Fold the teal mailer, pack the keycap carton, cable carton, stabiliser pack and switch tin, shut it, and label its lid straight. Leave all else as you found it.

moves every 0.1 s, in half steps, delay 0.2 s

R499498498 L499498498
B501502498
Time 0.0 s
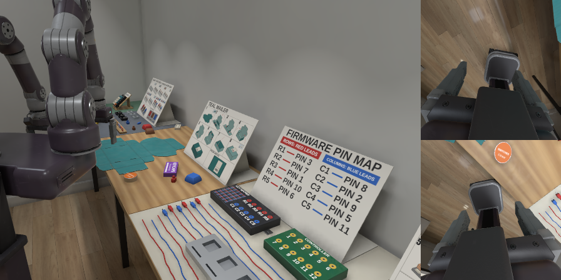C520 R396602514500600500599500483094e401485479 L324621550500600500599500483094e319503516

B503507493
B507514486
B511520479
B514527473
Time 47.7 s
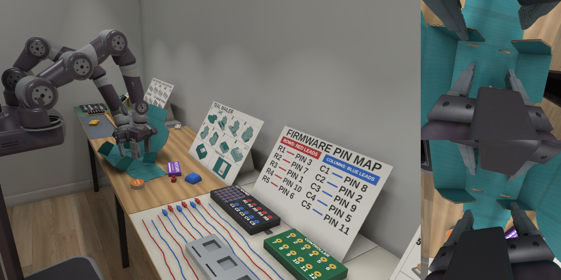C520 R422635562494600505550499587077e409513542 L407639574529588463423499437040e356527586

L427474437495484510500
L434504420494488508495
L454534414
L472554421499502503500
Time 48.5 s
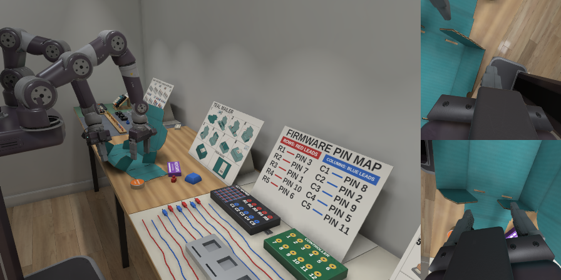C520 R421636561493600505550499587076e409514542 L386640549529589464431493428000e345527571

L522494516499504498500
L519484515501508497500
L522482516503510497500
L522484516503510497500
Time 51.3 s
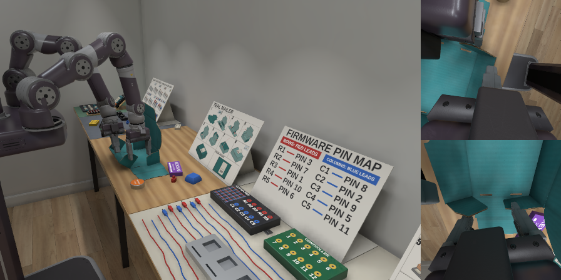C520 R420639565501600501579499561079e404515547 L395630569523590464417499444000e350516584

L512492603514508498500
L517496604515506495500
L521498605515502495500
L527502603514500498500
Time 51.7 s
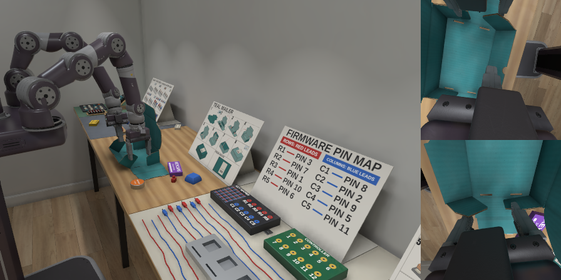C520 R420639565501600501579499561079e404515547 L396627591522593470413504450000e350515594

L532508601514500498500
L532512595514498498500
L523520570512498498500
L513528540
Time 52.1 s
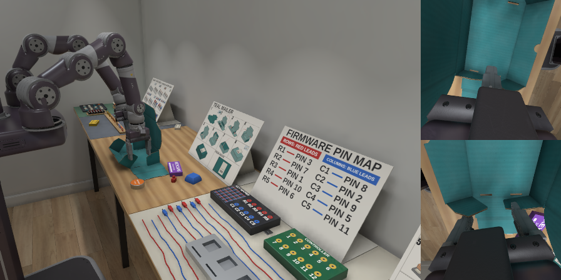C520 R419638565501600501579499561079e404515547 L403628613524595479413511452000e352521603

L505518517
L501506504504500499500
hold
L499498498
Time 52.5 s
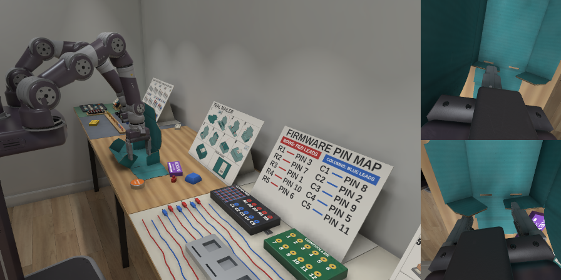C520 R419639565501600501579499561079e404515547 L405632621524596483413513452000e354525606

L500500500
L501512497
L503522497500502500500
L503520497
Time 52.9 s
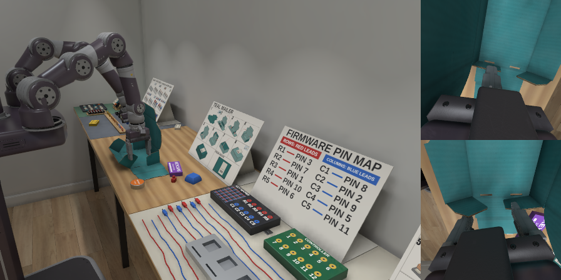C520 R419639565501600501579499561080e404515547 L406633621524596484413514452000e354526606

L501516497
L499508498
R497500499 L497508499
R497490503497494505500
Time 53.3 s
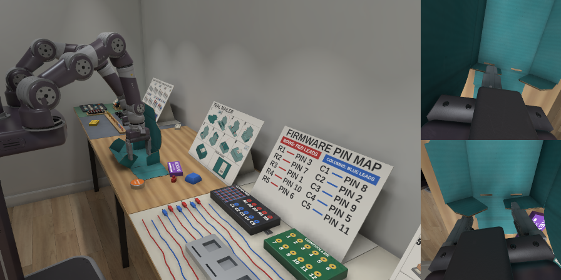C520 R419639565501600501579499561080e404515547 L406636621524596484413514453000e355529606

R500478506497486509500
R513476508498480513500
R526482509499480515500
R530492509498484513500
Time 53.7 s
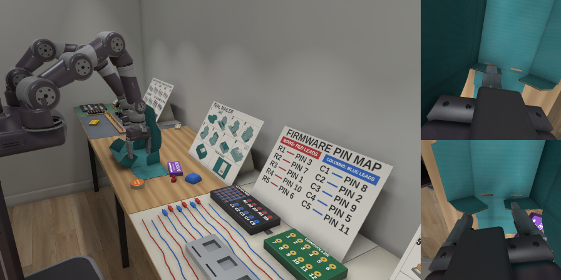C520 R420636566496600499574504567080e405514546 L406636621525596484413514453000e355529606

R523502507499488509500
R512512505
R505514503
R500512500
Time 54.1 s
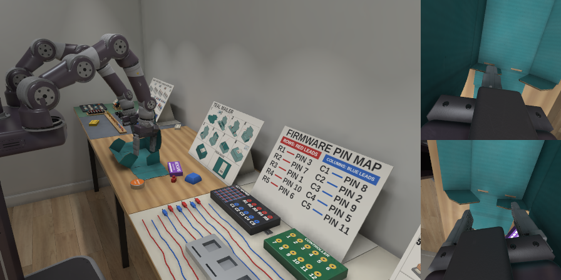C520 R425635568488599497566511574080e409518545 L406636621524596484413514453000e355529606

R500512500
hold
hold
R499512498 L498484492499500503500
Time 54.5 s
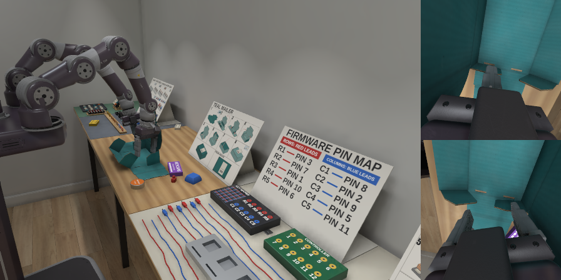C520 R426636568489599498566509575078e409519545 L406636621525596484413515453000e355529606

R497514499 L493460479496500501500
R497514497497498503500 L488454443490500501500
R497514497497498503500e504516507 L480466406484498503500e493454464
L473480389480496504500e493462460
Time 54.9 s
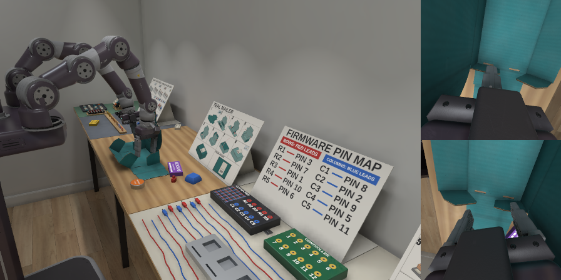C520 R426636568489599498566509575078e409519545 L405631617525595482413513452000e353523603

L469488384478494503500e493474458
L465496383478490505500
L461504386479486507500
L460512389480486509500
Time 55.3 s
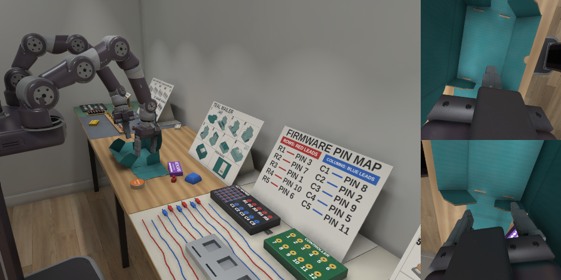C520 R426636568490599498566508575078e409518546 L399627593523592470415504448000e352516593

L463520390482490508500
L473540397489496504500
L485556413494502500500
L495560445497504499500
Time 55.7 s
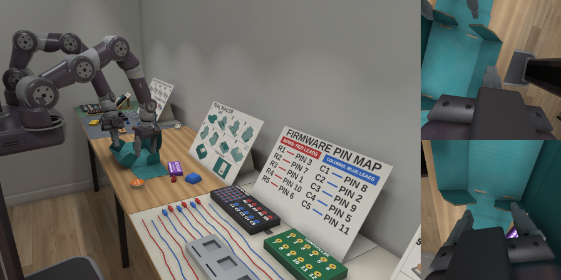C520 R426636568490599498566508575078e409518546 L391631569522589460420493441000e351519583

L505554477
L515532500
L523510512499500498500
L521494512501504496500
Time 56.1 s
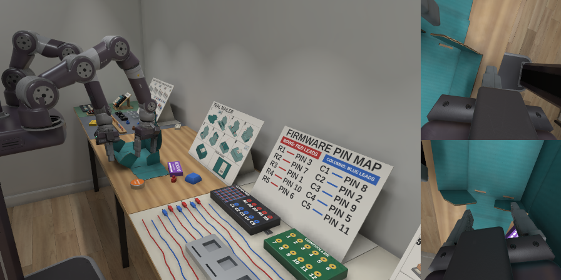C520 R426636568490599498566508575078e409518546 L390643559521589459419492442000e354529579

L515486508501506496500
L515482508501508497500
L518484509503508497500
L518486509503508495500
